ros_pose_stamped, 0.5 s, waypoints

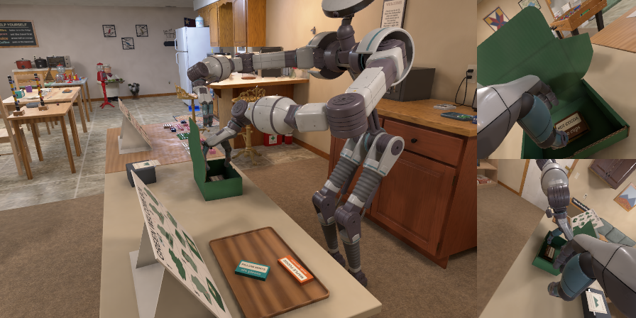R 711 -230 237, 0 0 -100, 16 99 0, 34, tips 22 31 153, 29 86 154, 6 86 155. L 751 10 104, 3 0 -100, -100 6 -3, 67, tips 22 -14 153, 30 -101 155, 6 -101 155. Base. Camera 1126 1207 586, -35 -87 -35, -93 38 -2
right_pose: {position: {x: 0.7106, y: -0.2296, z: 0.2373}, orientation: {x: 0.081, y: 0.997, z: 0.001, w: 0.002}}
right_gripper: {position: 0.0340}
right_thumb: {thumb_x: 0.0215, thumb_y: 0.0313, thumb_z: 0.1535}
right_index: {index_x: 0.0293, index_y: 0.0856, index_z: 0.1544}
right_middle: {middle_x: 0.0058, middle_y: 0.0857, middle_z: 0.1547}
left_pose: {position: {x: 0.7511, y: 0.0100, z: 0.1038}, orientation: {x: -0.685, y: 0.728, z: -0.013, w: 0.011}}
left_gripper: {position: 0.0671}
left_thumb: {thumb_x: 0.0216, thumb_y: -0.0135, thumb_z: 0.1531}
left_index: {index_x: 0.0298, index_y: -0.1008, index_z: 0.1549}
left_middle: {middle_x: 0.0062, middle_y: -0.1013, middle_z: 0.1547}
base: {forward: 0.0000, left: 0.0000, turn_left: 0.000}

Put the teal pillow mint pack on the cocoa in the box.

right_pose: {position: {x: 0.7105, y: -0.2299, z: 0.2375}, orientation: {x: 0.077, y: 0.997, z: 0.005, w: 0.004}}
right_gripper: {position: 0.0336}
right_thumb: {thumb_x: 0.0216, thumb_y: 0.0313, thumb_z: 0.1535}
right_index: {index_x: 0.0293, index_y: 0.0860, index_z: 0.1544}
right_middle: {middle_x: 0.0058, middle_y: 0.0862, middle_z: 0.1539}
left_pose: {position: {x: 0.7327, y: 0.0859, z: 0.1593}, orientation: {x: -0.729, y: 0.684, z: -0.011, w: 0.011}}
left_gripper: {position: 0.0660}
left_thumb: {thumb_x: 0.0215, thumb_y: -0.0153, thumb_z: 0.1531}
left_index: {index_x: 0.0297, index_y: -0.1014, index_z: 0.1549}
left_middle: {middle_x: 0.0054, middle_y: -0.1014, middle_z: 0.1546}
base: {forward: -0.0001, left: 0.0000, turn_left: 0.000}
